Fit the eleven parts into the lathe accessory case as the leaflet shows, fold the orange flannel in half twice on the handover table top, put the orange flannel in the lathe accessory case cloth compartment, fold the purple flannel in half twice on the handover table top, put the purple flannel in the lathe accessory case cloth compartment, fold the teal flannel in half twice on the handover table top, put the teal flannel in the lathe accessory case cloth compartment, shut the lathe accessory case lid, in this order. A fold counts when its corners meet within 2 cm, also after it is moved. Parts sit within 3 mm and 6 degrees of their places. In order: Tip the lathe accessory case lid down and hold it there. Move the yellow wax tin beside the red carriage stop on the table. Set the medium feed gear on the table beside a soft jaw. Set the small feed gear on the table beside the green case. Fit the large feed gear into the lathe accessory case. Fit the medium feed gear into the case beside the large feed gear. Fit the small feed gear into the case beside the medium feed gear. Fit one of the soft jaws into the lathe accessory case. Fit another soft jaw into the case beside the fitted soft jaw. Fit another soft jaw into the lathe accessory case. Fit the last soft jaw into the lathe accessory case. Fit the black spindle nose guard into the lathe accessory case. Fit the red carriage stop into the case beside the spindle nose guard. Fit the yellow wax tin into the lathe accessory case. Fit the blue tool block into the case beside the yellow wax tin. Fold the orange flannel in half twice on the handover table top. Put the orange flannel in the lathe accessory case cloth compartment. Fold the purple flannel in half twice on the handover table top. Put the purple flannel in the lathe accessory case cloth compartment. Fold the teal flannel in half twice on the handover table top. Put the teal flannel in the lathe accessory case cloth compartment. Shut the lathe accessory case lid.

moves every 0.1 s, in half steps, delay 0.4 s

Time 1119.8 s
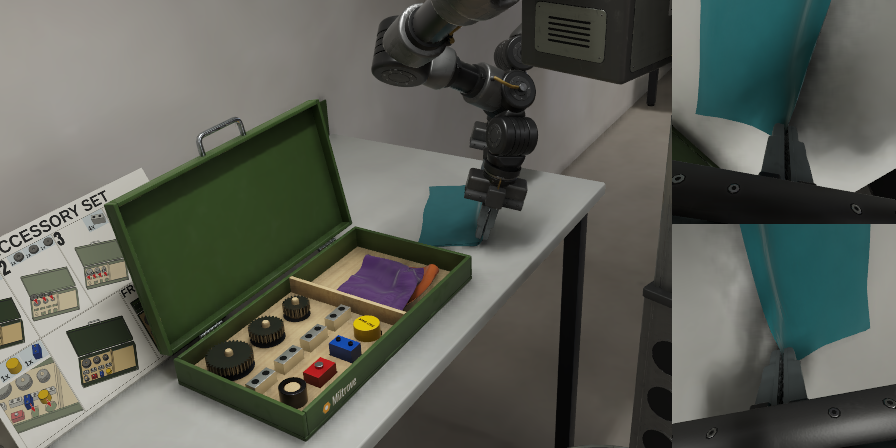C527 R566694666475597505405474516003e628588685 L555694604475597505595526484002e520596595

R500498500500500500510 L500500500498500500510
R502500500498500494500 L502500498498500494500
R506500500496500488522 L506500498498500488522
R506502498496500484500 L506502498498500484500
R504502498498500482504 L504502498496500482504
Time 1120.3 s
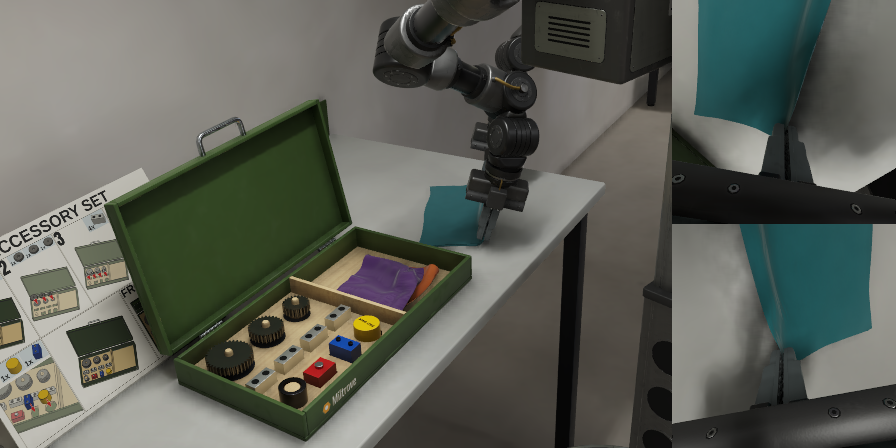C527 R567695666475597505405474516003e628588685 L555695604475597505595526483002e521596595

R504502498498500480500 L502502500496500480500
R502502498498500478504 L504502500498500478504
R502504500496500478500 L502504500498500480500
R502506500496500480500 L502506498496500480500
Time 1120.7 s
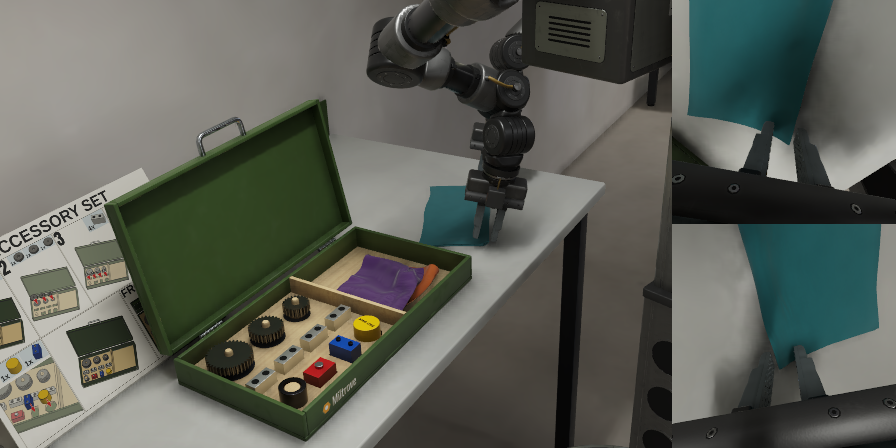C527 R568695666481598503403481517025e625587684 L556695604481598503597519483024e517596594

R502506500498500484500 L500506500498500484500
R502506498498500488500 L500508502498500488500
R500506498 L502506500498500492500
R502504500500500496500 L502504500
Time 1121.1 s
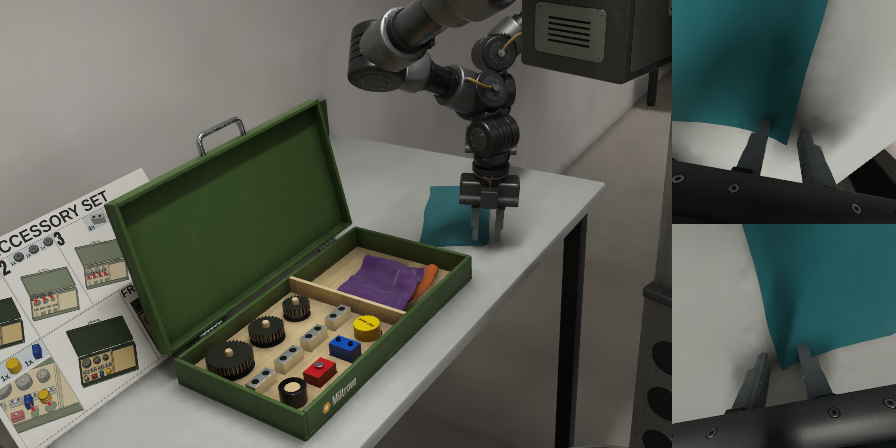C527 R568696666496600501402495517032e616587680 L557695604495600501598505483032e508595589

R504502500 L504502498
R506502500 L506502498
R508502500 L508502498
R508502498 L508502498
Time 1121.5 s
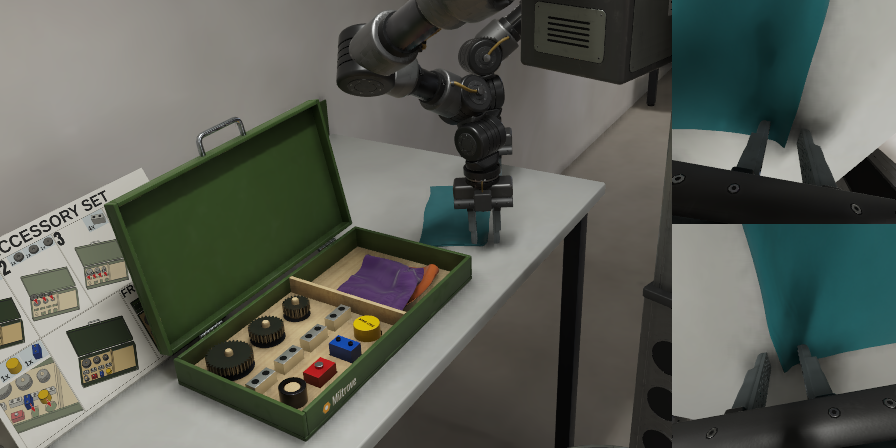C527 R568697666504600499402504517032e611587677 L557697604504600499598495483032e504595586

L508500498
R506500498
R504496500 L504496498
R504490500 L502490498
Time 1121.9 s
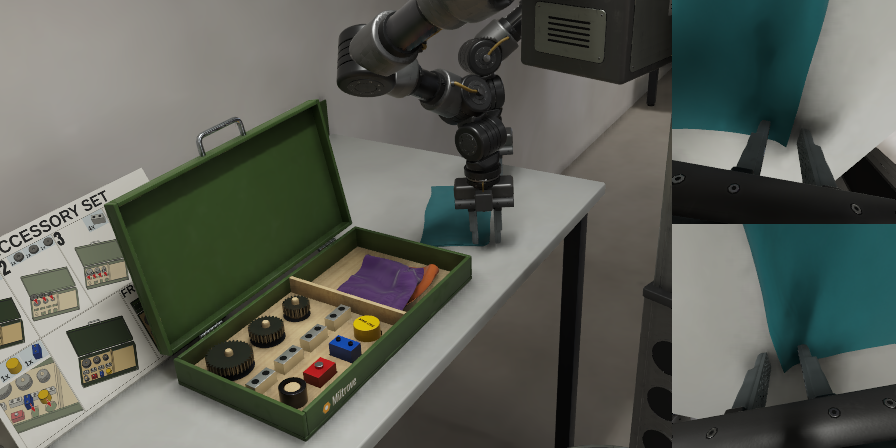C527 R569697666505600499402505517033e611587677 L557697604505600499598495483032e505595586

R504486500 L504486500
R508486500 L506486500
R514490498500500502500 L514490498
R520492494 L522492496500500502500
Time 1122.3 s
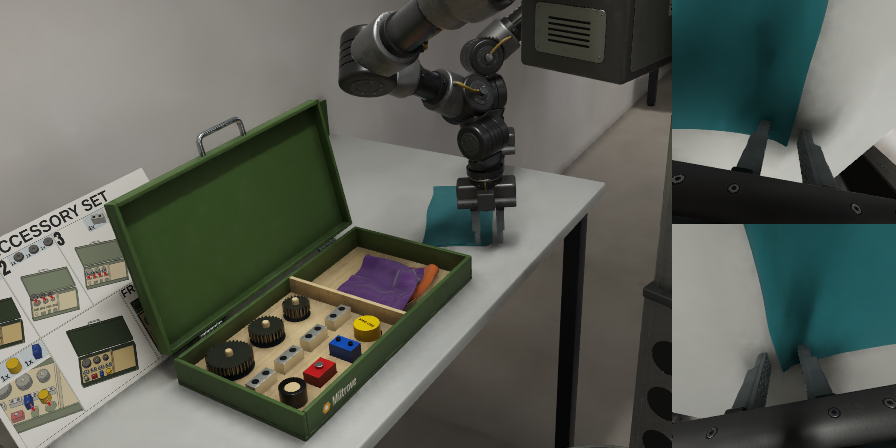C527 R570696666505600499402505517032e612587677 L558696603505600499598495483032e505596586

R524492494500502502500e522490516 L522492496502502502500
R524492496500504502500 L518492498502504502500
R516494496 L510494498
R506498498
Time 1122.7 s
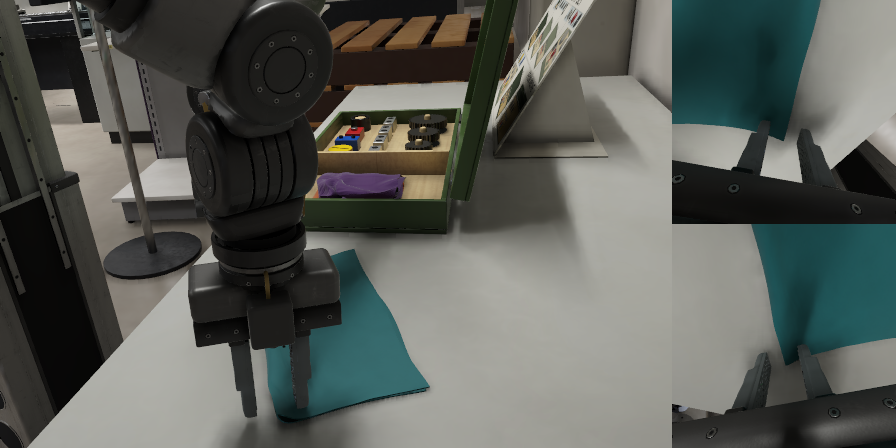C524 R478585348495600499597505523032e445477318 L464585409495600499403495477032e508486446

hold
hold
hold
hold
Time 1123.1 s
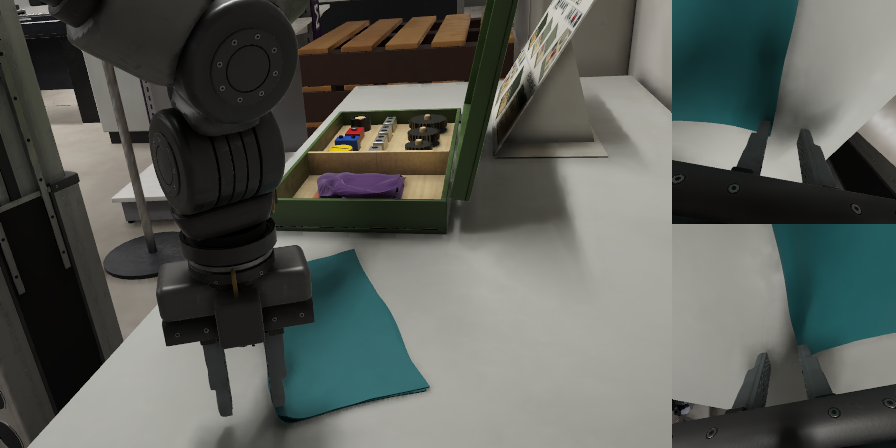C524 R474583347497600499598503522032e442475314 L461583408497600499402496479032e506486444

R498500499
hold
R497502501
hold
hold
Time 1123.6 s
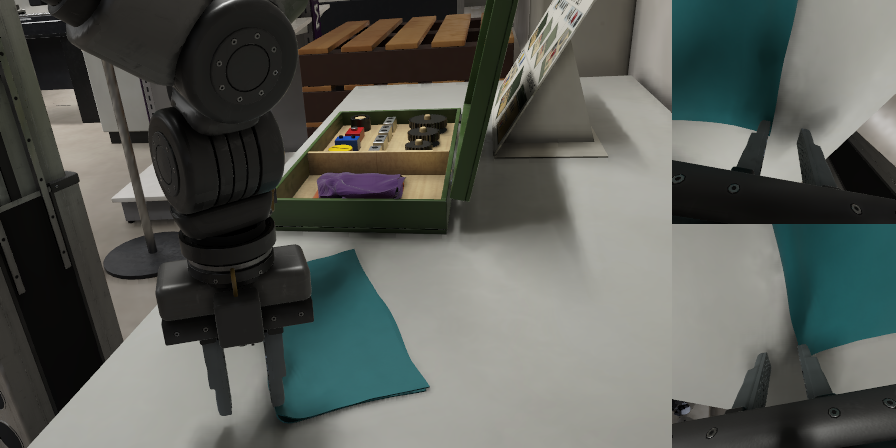C524 R474583347497600499598503522032e442475314 L461583408496600499402496478032e506486443

hold
R494486499501508498500 L508486501501506498500
R487472499502514496504 L519474502500514496504
R486464503502520494500 L530464500498520495500
R486466507504524495505 L537466501498524495505
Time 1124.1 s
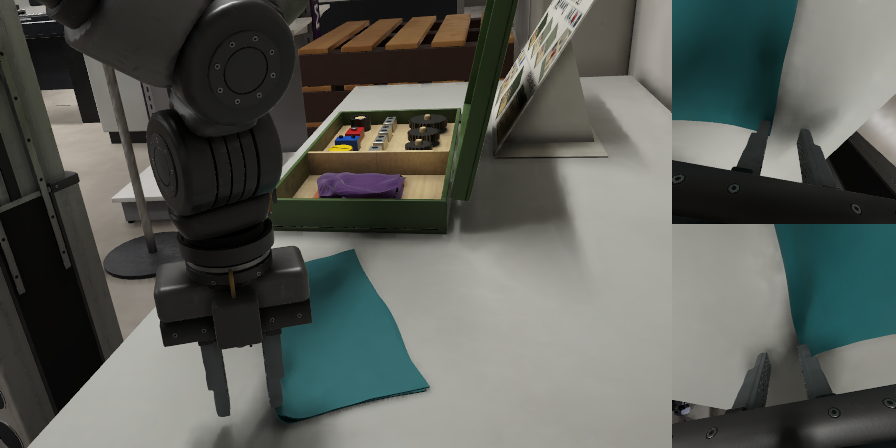C524 R474584347497600499598504522032e442475314 L461583409496600499402496478032e506486443

R486472512503530497500 L549472497497530497500
R488480519503534499500 L557482494498534499500
R489490526504536502500 L561490489498536499500e528462512
R492494529504538500500 L563494486498538499500e524464510
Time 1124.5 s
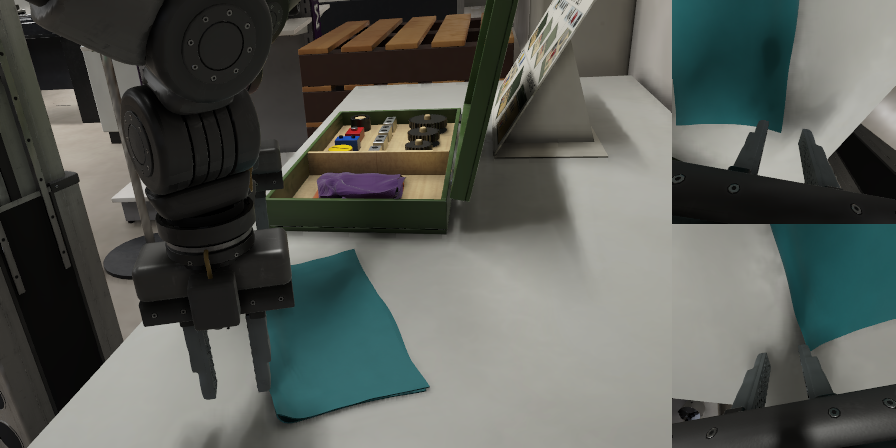C524 R471578347499600501599501511037e439474310 L465578409499600498401499488037e509482443

R492496529503538499500 L557494483497538501500e519470511
R495494533503538499504 L556494481497538501504e518470510
R498494536503538499500 L553494479496538500500e515472506
R502494536503536499505 L550494480496538500504e511474500
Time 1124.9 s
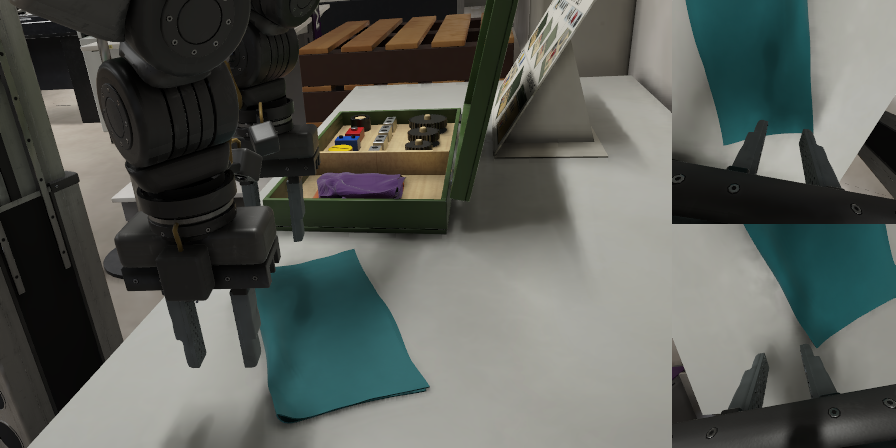C524 R469575351500600503599500487037e436474307 L477575407500600497401500513037e514474446

R504496537503536499500 L545494480497538501500
R505496535503536499500 L542496479497536501500
R504500532503536499500 L534500476499536502500
R502504531503536499500e507514518 L529504478499536502500
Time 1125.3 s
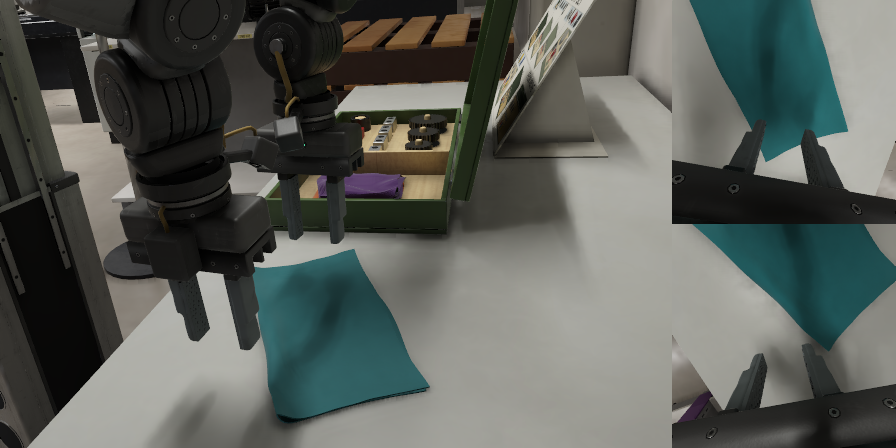C524 R468574358503600505592499461042e436476308 L488573403498600495408500539042e518468447

R500506530503536499500 L525506478497534501500e494500489
R502508527501534498500 L524508480498534499503e493510495
R503510528500534500500 L519510480500534500500
R505510528500534500503 L518510479500534500500
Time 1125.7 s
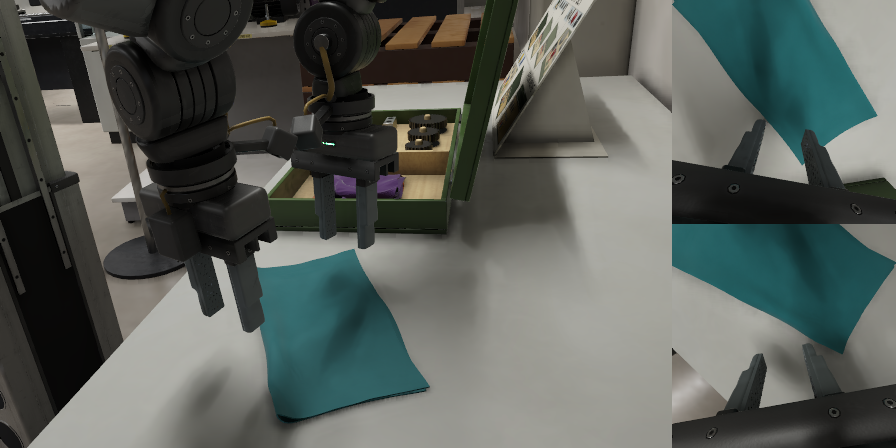C524 R469573365505600506579500439042e437480312 L496573399495600495421500562042e519464446

R506508527501534498500 L516508478499534502500e488504482
R508508527501534498500 L515508480499534502500e488510486
R508508527501534498500 L511508481499534502500e486510483
R512508527501534498500 L511508481498534499500
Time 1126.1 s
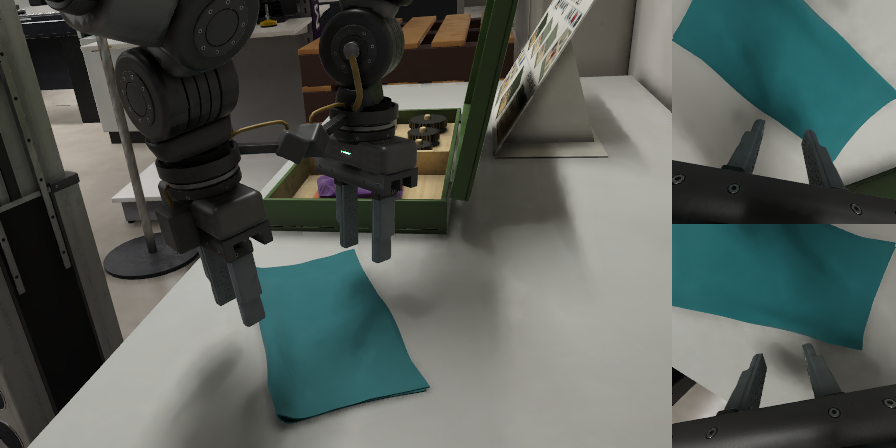C524 R469575370506600505561500421042e438483316 L501575394494600495439500579045e517465443

R514508528501534498500 L511508481498534499500
R514508523500532500500 L508508482500532500500
R509506515500520500500 L505504489500520500500
R502502505
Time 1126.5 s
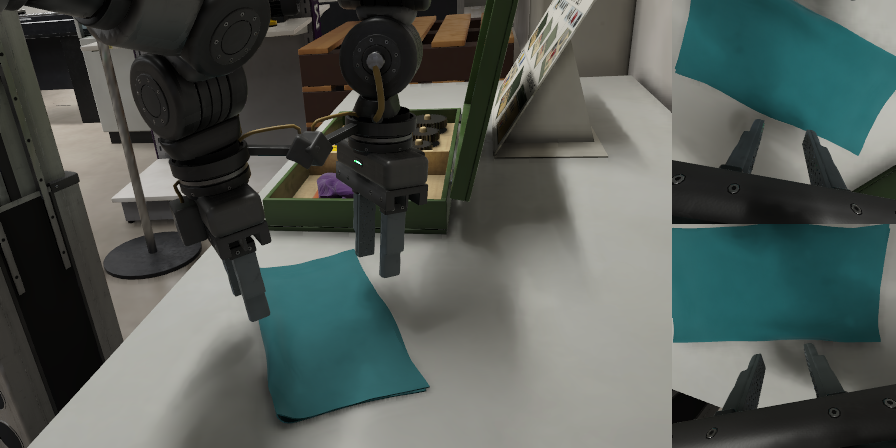C524 R471577376509600503540500408045e440487321 L503577390491600497460500592045e514467439

hold
L500500500
hold
hold
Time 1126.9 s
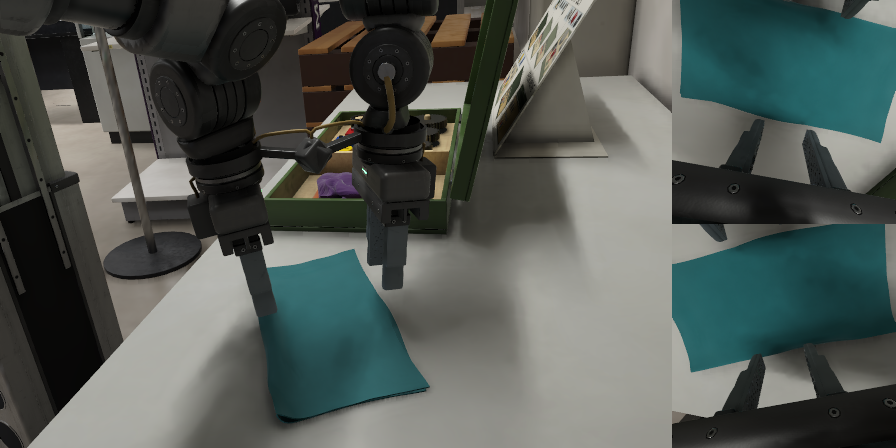C524 R473578380509600502523500403045e441490326 L505578387491600498477500597045e511467434

R501510498 L498510499499500502500
R502518496 L494520498500500504500
R500524496 L494526498500500504500
R500524496 L495524496498500504500
R500524496 L494524498498500504500e488528502
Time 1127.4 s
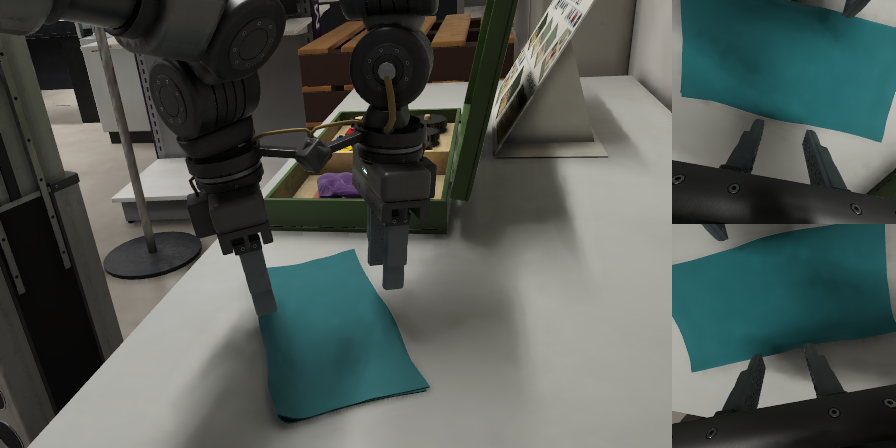C524 R473578380510600502523500403045e441490326 L505578387491600498477500597045e511467435

R499522497 L494522498e488530503
R501520498 L496522498499500502500e487524499
R500518500 L500518500e488516497
R500514500 L500514500
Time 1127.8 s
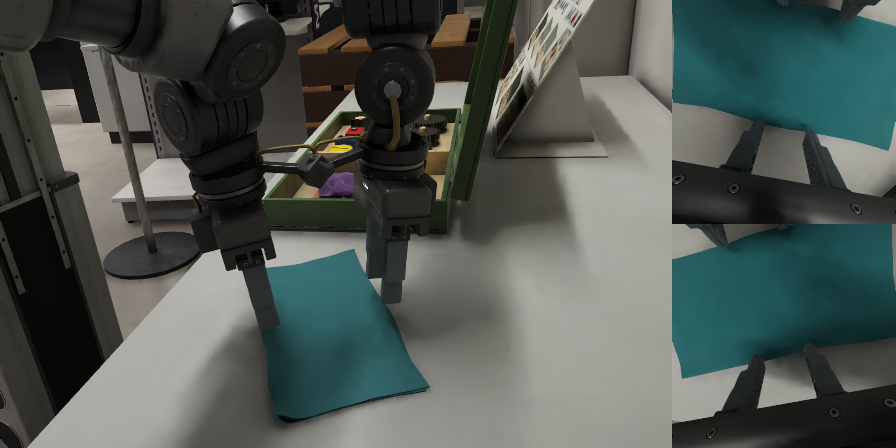C524 R473582379509600502523500403045e440492327 L504582387488599497477500597045e509471434

R500512500 L500510500
R498510499 L498508499
hold
R500504500
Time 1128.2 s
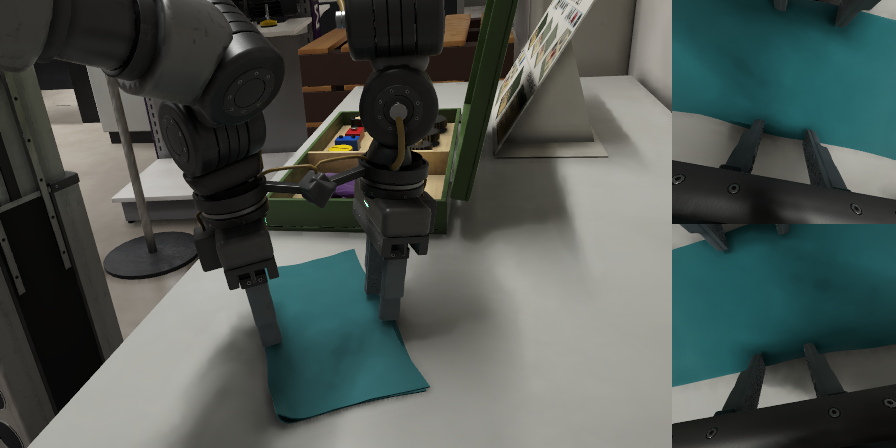C524 R474587379509600502523500403045e438494327 L503587386487599497477500597045e506476434

hold
hold
R499504502500500500496 L499506502499500502496
R498504504500500500490 L498506504499500502490
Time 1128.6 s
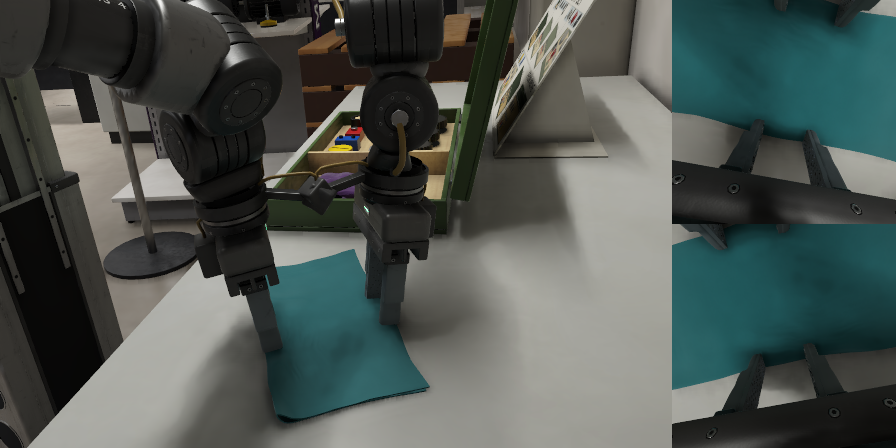C524 R474588379510600502523500403045e438495328 L503588386487599497477500597045e505477433

R498504506500500500490 L498506506500500500490
R499504506500500500496 L498506506500500500497
L498506506
R498504506500500500496 L498506506500500500497
R498504506 L499506508
R498504506500500500496 L499506508500500500495
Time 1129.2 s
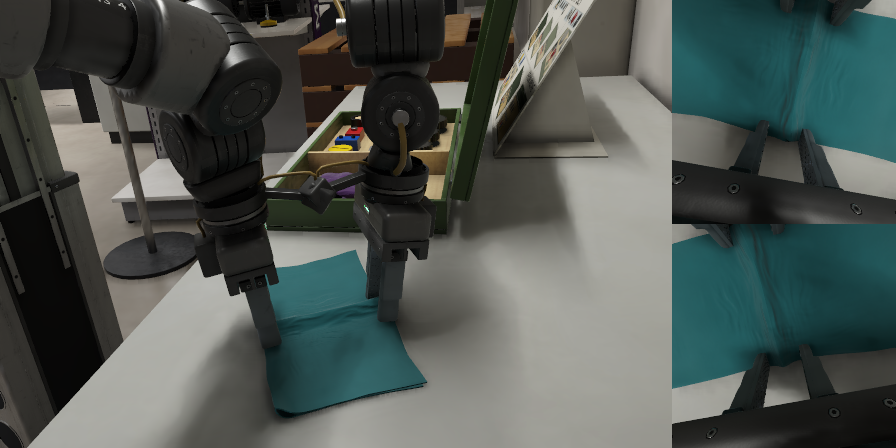C524 R473588379510600502523500403035e438495328 L503588387487599497477500597035e505477434

R498504506 L499506508
R498504506500500500496 L499506506500500500497
R499504506 L499506508
R498504506 L499506508
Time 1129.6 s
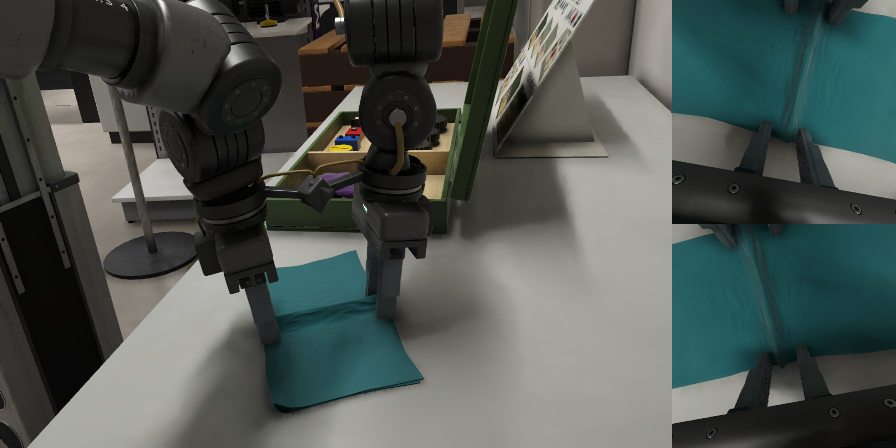C524 R473588380510599502523500403029e438495329 L503588387487599497477500597029e506476434

hold
hold
hold
R498504504501500503496 L498506504500500500496
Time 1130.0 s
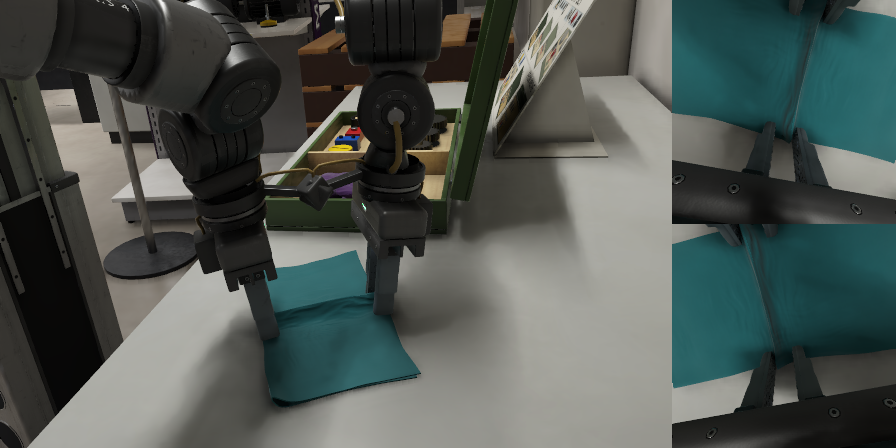C524 R473588381510599502524500403021e438495329 L503588388487599497477500597021e507476435

R500504504501500503490 L499506506500500500490
R499504506500500500500 L499506508499500502490
R499504506500500500497 L498506510
R499504506 L499506508500500500497
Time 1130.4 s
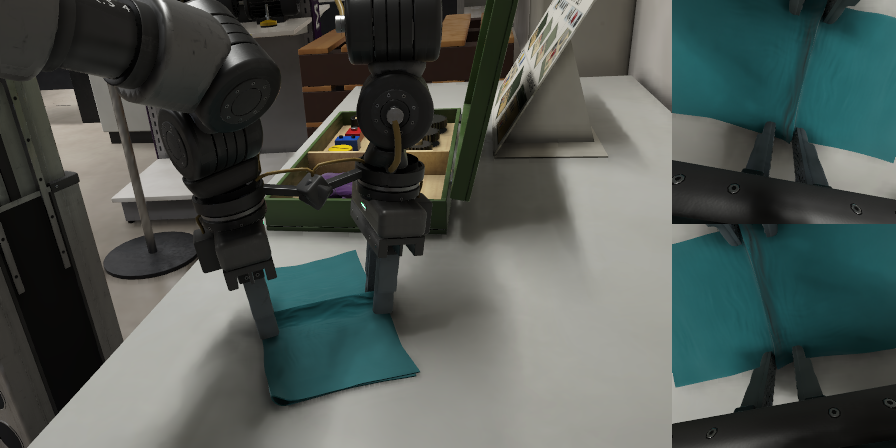C524 R473588381510599502523500403021e438496329 L503588389487599497477500597021e507476436

R498504504500500500497 L499506508502500501494
R498504506 L499506508
R498504506500500500504
hold
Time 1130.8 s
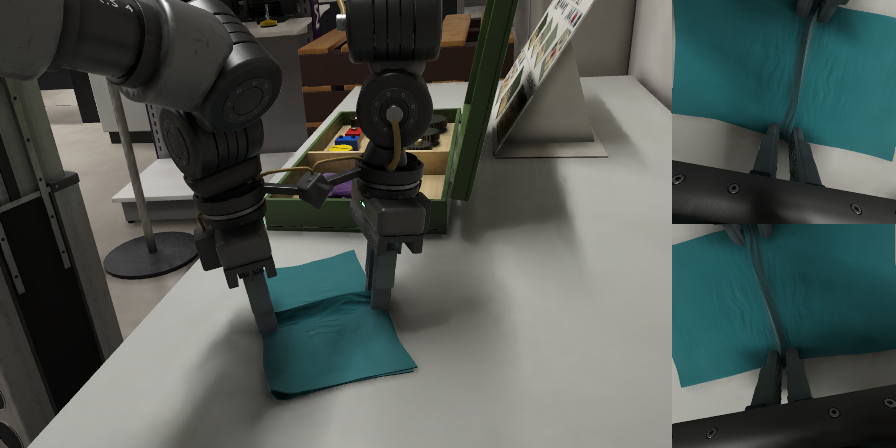C524 R473588382509600502523500403008e439496330 L502588390487599496477501597011e508476437

L499506506
R499504502500500500495
hold
hold
